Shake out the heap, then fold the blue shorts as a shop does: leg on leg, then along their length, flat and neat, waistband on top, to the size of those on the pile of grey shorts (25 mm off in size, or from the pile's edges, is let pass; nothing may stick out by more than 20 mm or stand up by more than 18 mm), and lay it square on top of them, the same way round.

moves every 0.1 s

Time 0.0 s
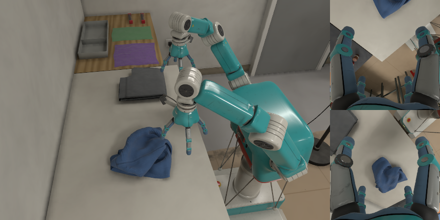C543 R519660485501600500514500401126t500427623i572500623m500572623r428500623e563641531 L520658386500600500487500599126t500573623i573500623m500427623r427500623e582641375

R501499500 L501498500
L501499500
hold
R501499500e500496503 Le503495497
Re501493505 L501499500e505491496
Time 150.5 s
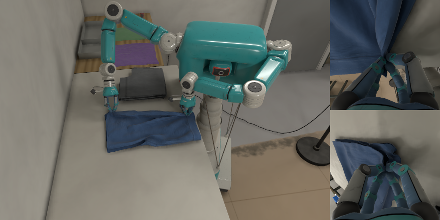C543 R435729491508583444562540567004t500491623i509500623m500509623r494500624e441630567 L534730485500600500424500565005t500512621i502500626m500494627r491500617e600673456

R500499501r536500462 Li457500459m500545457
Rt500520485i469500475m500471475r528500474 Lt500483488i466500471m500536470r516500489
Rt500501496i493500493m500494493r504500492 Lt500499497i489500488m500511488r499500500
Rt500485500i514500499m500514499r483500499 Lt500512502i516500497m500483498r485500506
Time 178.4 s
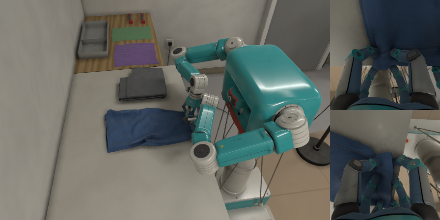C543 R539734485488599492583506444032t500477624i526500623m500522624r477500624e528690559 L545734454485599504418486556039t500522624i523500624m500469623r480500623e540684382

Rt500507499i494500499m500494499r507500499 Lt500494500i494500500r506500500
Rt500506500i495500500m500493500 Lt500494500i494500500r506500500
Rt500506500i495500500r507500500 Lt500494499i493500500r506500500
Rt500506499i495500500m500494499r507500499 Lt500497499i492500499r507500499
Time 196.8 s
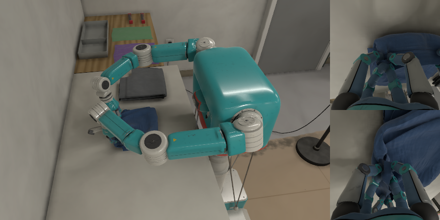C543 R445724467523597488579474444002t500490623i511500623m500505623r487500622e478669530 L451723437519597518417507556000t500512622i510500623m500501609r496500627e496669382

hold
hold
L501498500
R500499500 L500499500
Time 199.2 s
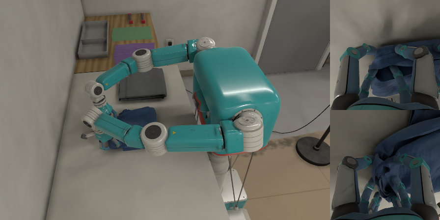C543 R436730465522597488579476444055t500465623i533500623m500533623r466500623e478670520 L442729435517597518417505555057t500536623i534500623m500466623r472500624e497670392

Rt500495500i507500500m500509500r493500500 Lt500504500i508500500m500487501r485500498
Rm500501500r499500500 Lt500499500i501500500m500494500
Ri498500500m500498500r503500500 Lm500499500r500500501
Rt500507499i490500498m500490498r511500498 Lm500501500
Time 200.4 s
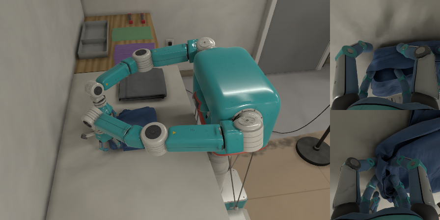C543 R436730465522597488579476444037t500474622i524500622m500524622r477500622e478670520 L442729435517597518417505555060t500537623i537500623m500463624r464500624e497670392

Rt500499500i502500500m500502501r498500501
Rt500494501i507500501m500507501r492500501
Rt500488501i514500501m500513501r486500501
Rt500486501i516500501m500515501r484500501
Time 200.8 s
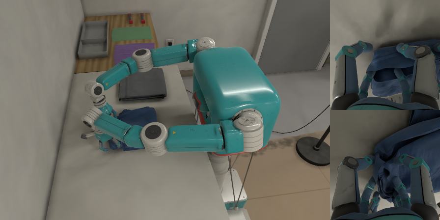C543 R436730465522597488579476444053t500466623i532500623m500533623r468500623e478670520 L442729435517597518417505555060t500537623i537500623m500463624r464500624e497670392

Rt500490500
hold
hold
Ri501500500
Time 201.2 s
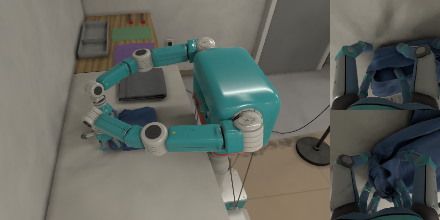C543 R436730465522597488579476444069t500459623i541500623m500541623r459500623e478670520 L442729435517597518417505555060t500537623i537500623m500463624r464500624e497670392

hold
hold
R497498499499500504500 L497498499499500504500
R493497498499500508500 L494497499497500508500
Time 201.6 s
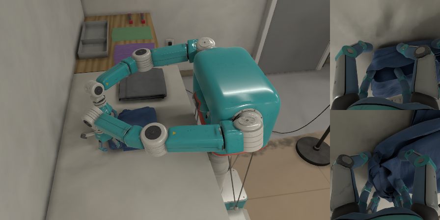C543 R435729464518598487580478444069t500459623i541500623m500541623r459500623e478670521 L441729435514598516417502555060t500537623i537500623m500463624r464500624e497670392

R491497499500500511500 L492497499497500510500
R491496499500500511500 L491497499497500510500
R490497499500500510500 L490498498497500510500
R489498498500500510500 L490498499498500509500
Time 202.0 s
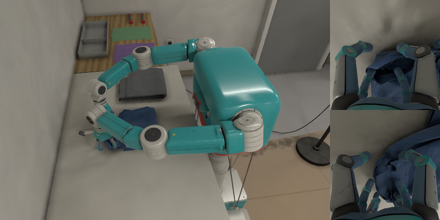C543 R430729464503599488582491444069t500459623i541500623m500541623r459500623e477669524 L436729434499599512417493556060t500537623i537500623m500463624r464500624e496669388

R489498498500500509500 L489498498499500508500
R489498498499500507500 L488498498499500508500
R488499498499500507500 L488499498499500507500
R488499498499500507500 L488499498499500507500
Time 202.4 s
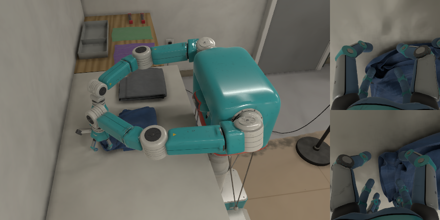C543 R425729463492599487583500444069t500459623i541500623m500541623r459500623e477668524 L430729433489599511418485556060t500537623i537500623m500463624r464500624e496669387

R488497498499500506500 L488498498499500506500
R488496498499500504500 L487496498499500504500
R488494498 L487494498
R490492498 L490492499500500501500
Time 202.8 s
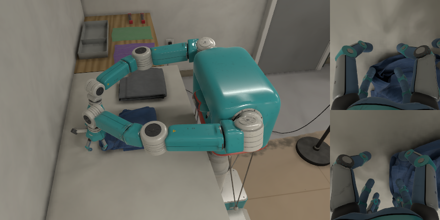C543 R419728462487598486583503444069t500459623i541500623m500541623r459500623e477668521 L424727432484598510419481556060t500537623i537500623m500463624r464500624e496668392

R495489498 L495490499
R500487499 L500488499
R502487500 L502486499
R502487500 L503486500
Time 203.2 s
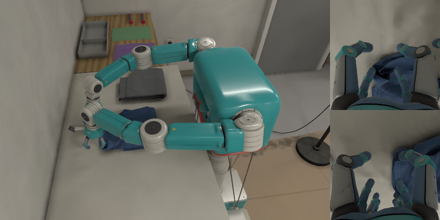C543 R418723462487598486583503444069t500459623i541500623m500541623r459500623e477666520 L424723432483598510419481556060t500537623i537500623m500463624r464500624e496665392

R503486500 L503486500
R503485500 L503485500
R503485500 L503485500
R503485499 L503486500
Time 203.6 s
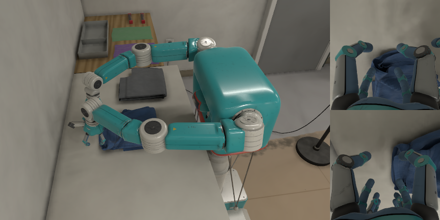C543 R419717462487598486583503444069t500459623i541500623m500541623r459500623e477663521 L425717432483598510419481556060t500537623i537500623m500463624r464500624e496662390

R503486500 L503486499
R503486500 L503485499
R503485500 L503485500
R504485500 L504486500
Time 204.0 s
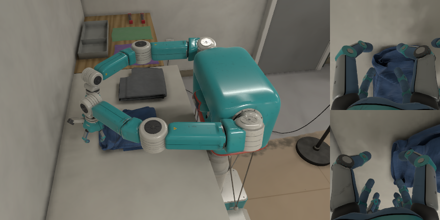C543 R420712461487598486583503444069t500459623i541500623m500541623r459500623e477660522 L426711432483598510419481556060t500537623i537500623m500463624r464500624e495660388

R504486500 L504487499
R504488499 L504487499
R503492499 L503491500
hold
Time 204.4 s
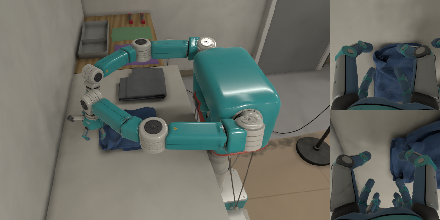C543 R421708461487598486583503444069t500459623i541500623m500541623r459500623e477657522 L427708432483598510419481556060t500537623i537500623m500463624r464500624e495657386

hold
hold
hold
R504494506t500501500i499500500m500499500r501500500 L509492493t500503500i502500501m500497500r497500500
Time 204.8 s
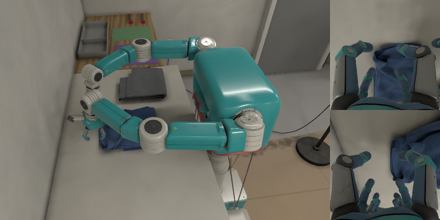C543 R421708461487598486583503444069t500459623i541500623m500541623r459500623e477657522 L427707431483598510419481556060t500537623i537500623m500463624r464500624e495657386

R507489512t500505499i493500499m500493499r507500499 L518486485
R509486514t500501500i499500500m500499500r501500500 L522482479i502500500
R510487514 L523482479
R511487516 L524482478
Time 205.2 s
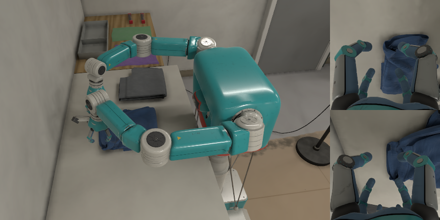C543 R425703467487598486583503444065t500460623i539500623m500539623r461500623e477655530 L436701423483598510419480556065t500539623i539500623m500461623r461500623e497654370

R511486516 L525482477
R512486516 L527482475
R513486517 L528482475e513496468
R513486518e504496521 L528482474
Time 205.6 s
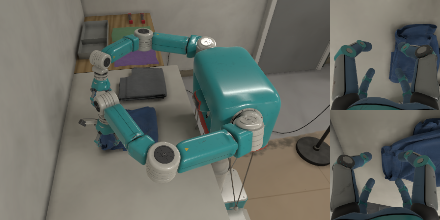C543 R430697475487598486583503444066t500460623i539500623m500540623r461500623e478652540 L447693412483598510419480556065t500539623i540500623m500461623r461500623e503651355

R513486518e504499520 L528484473500500499500
R513487518 L529488471499498498500e518494470
R513485518 L529489471499496497500e521492471
R515486518 L531491470499496496500
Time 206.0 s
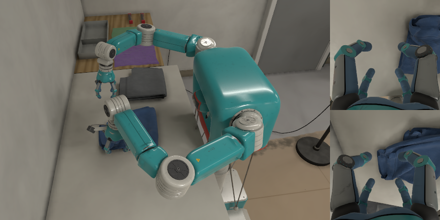C543 R435692482487598486583503444066t500460623i539500623m500540623r461500623e481650549 L459689399485599508417483553065t500539623i540500623m500461623r461500623e511649342

R516489518501500499500 L531494470498496496500
R516490517502501498500 L530493470498495496500
R518491517503501497500 L531493469498495496500
R518491517504501497500 L531493469499495497500
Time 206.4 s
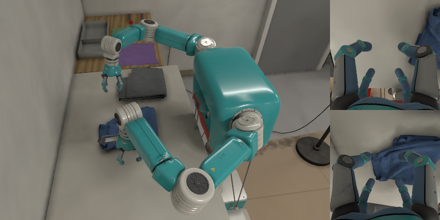C543 R442688490489599489582503443066t500460623i539500623m500540623r461500623e484648556 L473686386490599505413489547065t500539623i540500623m500461623r461500623e522647330

R518492517504501496500 L530493470499496497500
R518493517503502496500 L529494471499496496500
R518493516503502497500 L528494472498496496500
R517493515503501497500 L528495472498495497500
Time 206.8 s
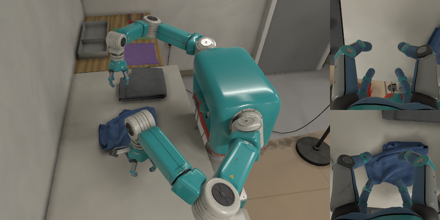C543 R450686497494600494581501441066t500460623i539500623m500540623r461500623e487646562 L485684373494600502409494542065t500539623i540500623m500461623r461500623e535644321

R517493515503501497500 L527495473499496497500
R516494514503501497500 L526495474499496497500
R516494514502501497500 L525496475499496497500
R515495513502501498500 L523497476499497498500
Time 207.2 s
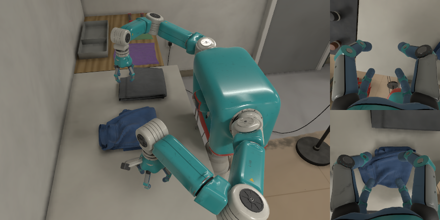C543 R456684503498600498580500440066t500460623i539500623m500540623r461500623e490644566 L496683362498600501407498536065t500539623i540500623m500461623r461500623e549642315

R514496512502501498500 L521497478499497498500
R509497507 L513497487
R503498502501500499500 L505498496
hold
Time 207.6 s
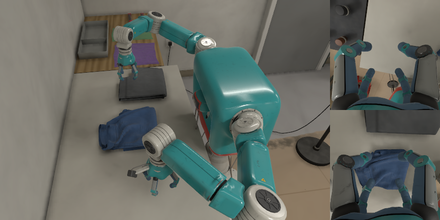C543 R459683506500600500580500440066t500460623i539500623m500540623r461500623e492643569 L500683357500600500406499534065t500539623i540500623m500461623r461500623e557640313

hold
hold
hold
B501500501
B501500507
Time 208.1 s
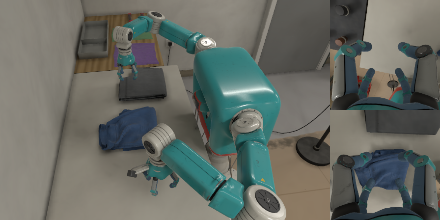C543 R459683505500600500580500440066t500460623i539500623m500540623r461500623e492643568 L500683357500600500406500534065t500539623i540500623m500461623r461500623e556640313

B500500515
R502498500 B500500525
B500501533
R501499499 L501499499 B500502540
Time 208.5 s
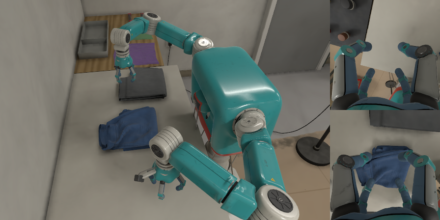C543 R457683499500600500584500445066t500460623i539500623m500540623r461500623e485643564 L506682354499600500404500528065t500539623i540500623m500461623r461500623e565640313

R499500499 B500503547
L501499499500499500500 B500504553
L501499500 B500506558
B500508564
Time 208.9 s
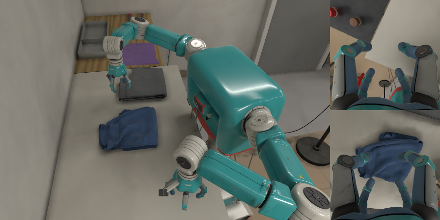C543 R451683481500600500591500458066t500460623i539500623m500540623r461500623e469643550 L523682345500600500401500513065t500539623i540500623m500461623r461500623e587640315

R500499499 B500510569
B500512573
L501499500 B501514576
B502517579
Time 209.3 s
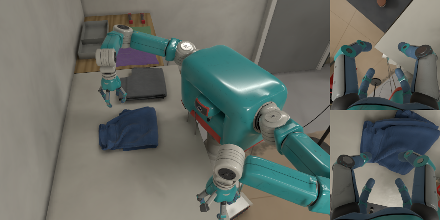C543 R448683456500600500598500479066t500460623i539500623m500540623r461500623e451643527 L547683339500600500400500491065t500539623i540500623m500461623r461500623e617640322

R500499499 B503519581
L500499499 B503522580
B504524578
B504527575
